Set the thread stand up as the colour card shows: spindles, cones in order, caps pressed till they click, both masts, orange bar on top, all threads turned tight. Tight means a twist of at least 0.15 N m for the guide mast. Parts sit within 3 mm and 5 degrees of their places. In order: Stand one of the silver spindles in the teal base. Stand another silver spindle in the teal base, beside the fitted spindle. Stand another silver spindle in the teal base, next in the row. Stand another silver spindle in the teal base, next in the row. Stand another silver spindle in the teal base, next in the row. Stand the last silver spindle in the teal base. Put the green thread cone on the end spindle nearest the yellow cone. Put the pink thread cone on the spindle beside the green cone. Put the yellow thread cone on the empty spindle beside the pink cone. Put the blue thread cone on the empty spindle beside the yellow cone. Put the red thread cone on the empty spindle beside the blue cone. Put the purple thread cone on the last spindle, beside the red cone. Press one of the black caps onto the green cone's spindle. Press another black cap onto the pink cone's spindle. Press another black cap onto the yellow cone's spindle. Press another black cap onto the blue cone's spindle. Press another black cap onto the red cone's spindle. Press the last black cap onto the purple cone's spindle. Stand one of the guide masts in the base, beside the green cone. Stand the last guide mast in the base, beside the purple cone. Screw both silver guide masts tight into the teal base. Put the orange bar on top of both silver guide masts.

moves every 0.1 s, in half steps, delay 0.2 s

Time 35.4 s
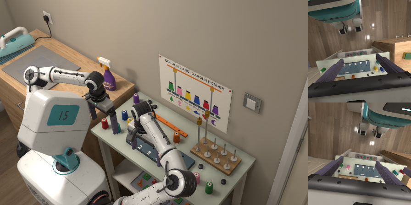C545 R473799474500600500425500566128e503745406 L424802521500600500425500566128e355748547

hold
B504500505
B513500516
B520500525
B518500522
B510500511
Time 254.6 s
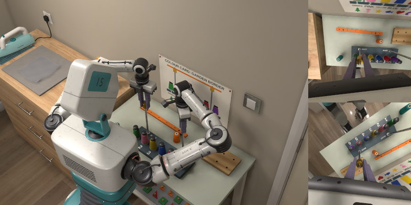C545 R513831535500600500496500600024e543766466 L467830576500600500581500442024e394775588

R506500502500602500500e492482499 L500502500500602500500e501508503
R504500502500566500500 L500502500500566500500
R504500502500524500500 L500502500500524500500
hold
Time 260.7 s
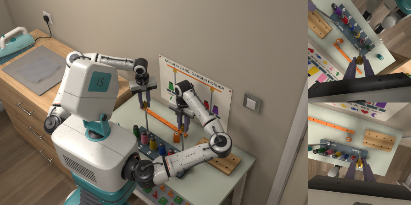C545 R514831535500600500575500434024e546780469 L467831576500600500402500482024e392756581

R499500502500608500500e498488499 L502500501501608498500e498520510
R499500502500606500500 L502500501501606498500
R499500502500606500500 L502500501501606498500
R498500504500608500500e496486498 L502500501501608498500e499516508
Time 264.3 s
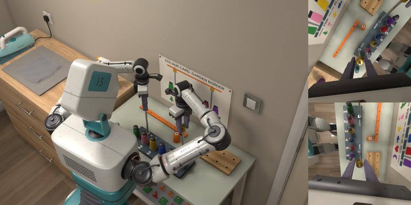C545 R513831535500600500577500564034e541762466 L467831576500600500502500400034e394778589

R502500501500456500500 L500500500500456500500
R503500499500418500500 L500500500500418500500
R503500499501402498500e506512502 L500500500500402500500e497490497
R502500501501400498500 L500500500500398500500
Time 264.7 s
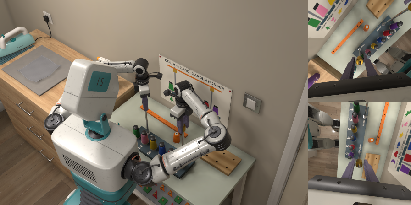C545 R513831535500600500560500580034e541763466 L467831576500600500525500403034e394777589

R500500500500398500500 L500500500500398500500e494486498
R500502500498398499500 L500500500500398500500
R502500501500400500500e503510503 L500500500500398500500
R500500500500400500500 L500500500500398500500
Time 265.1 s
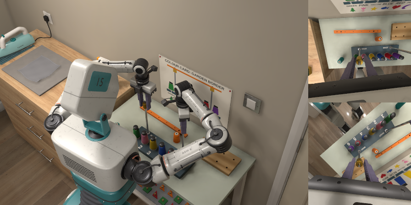C545 R514831535500600501487500599034e543766466 L467831576500600500586500449034e394775588

R500500500500398500500 L500500500500396500500e497486497
R500500500500398500500 L500500500500396500500
R500500500500398500500 L500500500498398499500
R498500499500398500500e500508504 L500500500498398499500e497486497
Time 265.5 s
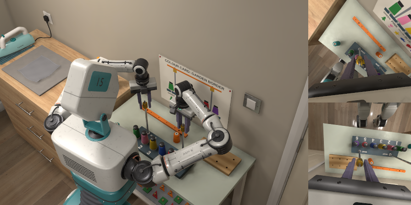C545 R514831536500600501421499562034e544769466 L467831576500600500597500525034e393773588

R499500502500400500500 L500500500499398502500
R500500500500400500500 L500498500499398502500
R500502500501398498500e502508505 L500500500500398500500e498482495
R500500500501398498500 L500500500500398500500
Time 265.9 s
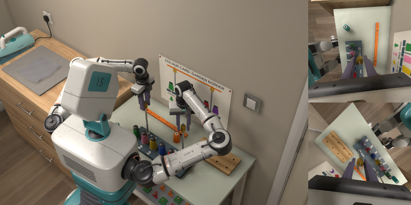C545 R513831536499600500401499489034e544772467 L467831576500600500551500586034e393770587

R498500499500398500500 L498500499500398500500
R500500500500398500500 L500500500500398500500e499482493
R500500500500398500500 L500500500500398500500
R500500500500400500500e501506503 L500500500500398500500
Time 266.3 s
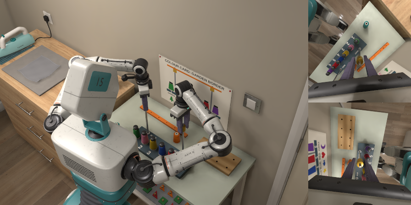C545 R513831535499600500437500422034e545775468 L467831576500600500475500597034e392767586

R500500500500400500500 L500500500498398499500
R500500500500398500500 L502500501498398499500e499480491
R500500500500398500500 L500500500500398500500
R500500500500406500500e499502502 L501500498500398500500
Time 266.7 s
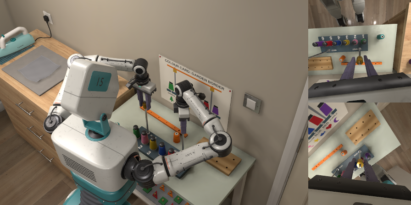C545 R513831535499600500510500400034e545777469 L467831576500600500414500551034e392763585

R500500500500442500500 L498500499500398500500e501478487
L499498502500398500500
R500500500500498500500 L500498500500398500500
L501500498500404500500e503478488
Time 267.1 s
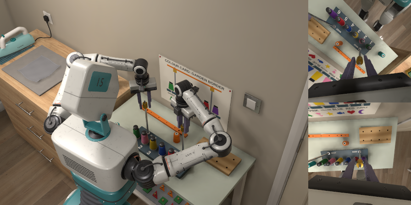C545 R513831536500600499561500420034e545778469 L467831576500600501403500475034e392758582

L500502500500440500500
L500500500
hold
R500500500500500500466 L500500500500500500466
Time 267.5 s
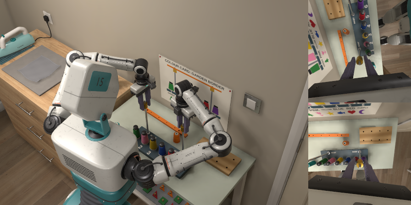C545 R513831536500600499561500420034e545778469 L467831576500600501431500428034e393754580

hold
hold
hold
hold
hold
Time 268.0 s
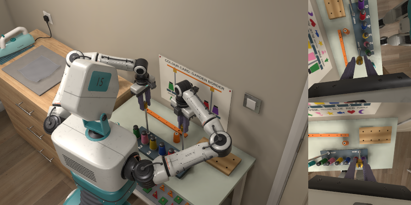C545 R514831535500600499561499420024e545778469 L467831576500600501431500427030e393754580

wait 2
R499500502502540501500 L500500500500544500500
R499500502500582500500 L500500500500586500500e495518511
R499500502501598498500 L500500500500598500500
R499500502501598498500 L500500500500598500500e497520512
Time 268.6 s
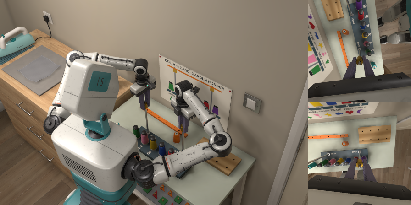C545 R514831535499600499551500414024e545778469 L467831576500600501422500438024e393755581

R499500502501598498500 L500500500500600500500
R498500504501598498500 L500500500500600500500e499518508
R498500504500598500500 L502500501500598500500
R498500504500600500500e496484498 L502500501500598500500
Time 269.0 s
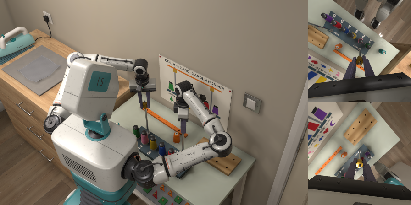C545 R514831535499600500479500402024e545776468 L467831576500600501400500508024e392760583

R500500506500600500500 L502500501500600500500
R500500506500598500500 L502500501500600500500e500514506
R500500506500598500500 L502500501500600500500
R501500507500600500500 L502500501500600500500
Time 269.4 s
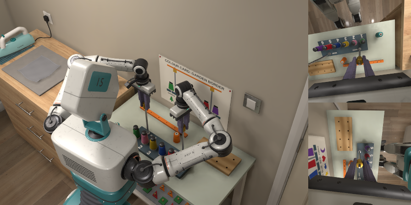C545 R513831535499600500418500443024e545774467 L467831576500600500433500575024e392764585

R501500507500600500500e495484502 L502500501500600500500e502514505
R501500507500598500500 L503500499500600500500
R501500507500598500500 L501500498500600500500
R503500508500600500500e495486502 L503500499500598500500e501512503
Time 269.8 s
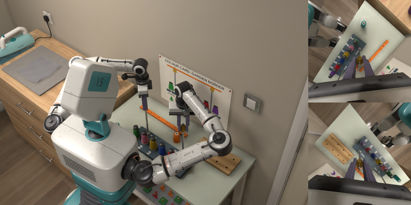C545 R513831535500600500401500513024e544772467 L467831576500600500504500600024e392767587

R504500506500600500500 L503500499500598500500
R504500506500598500500 L501500498500600500500
R504500506500590500500e496484500 L501500498500600500500e502510501
R505500504501584498500 L501500498500600500500
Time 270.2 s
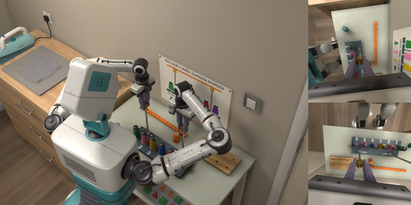C545 R513831535500600500436500577024e544769466 L467831576500600500571500570024e393771588

R505500504501582498500 L501500498500600500500
R507500505500582500500 L501500498500598500500e504508502
R505500504500582500500 L501500498500590500500
R503500503501582498500 L501500498500584500500
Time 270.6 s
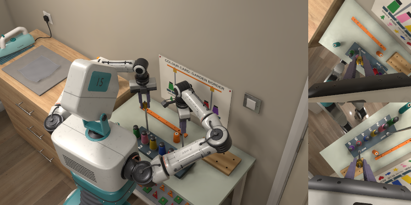C545 R513831535500600500495500600024e543766466 L467831576500600500600500501024e394774588

R500502504501580498500e493484501 L501500498500580500500
R500502504500576500500 L501500498500580500500
R501500503502550501500 L501502498500580500500e497504501
L500502500500580500500
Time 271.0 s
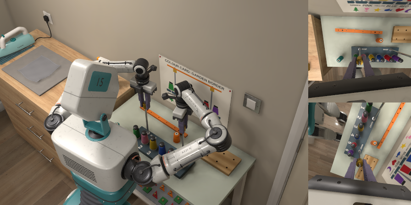C545 R513831535501600499552500585024e542764466 L467831576499600500581500441024e394776589

R500500504500506500500 L500502500500580500500
L500502500500576500500
L500502500500548500500
hold
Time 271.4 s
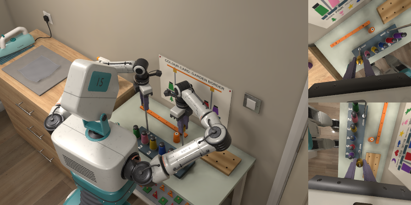C545 R513831535500600500569500573024e541763466 L467831576500600500534500406024e394778589

L502502501500506500500
hold
hold
R500500500500500500500
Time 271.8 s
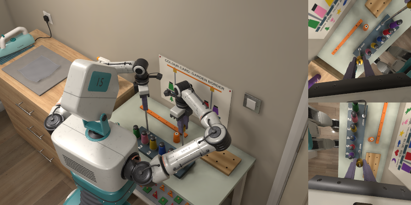C545 R513831535500600500569500573024e541763466 L467831576500600500514500401024e394778589

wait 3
R501500503500500500510 L500502500500502500510
hold
hold
R500500500
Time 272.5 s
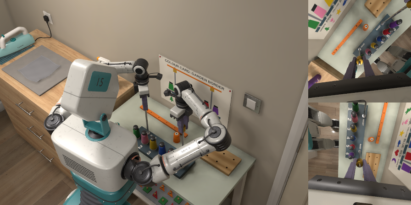C545 R513831535500600500569500573025e541763466 L467831576500600500513500401024e394778589

hold
L500498500
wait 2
R500482500500502500500 L500482500
R501460503 L500458500
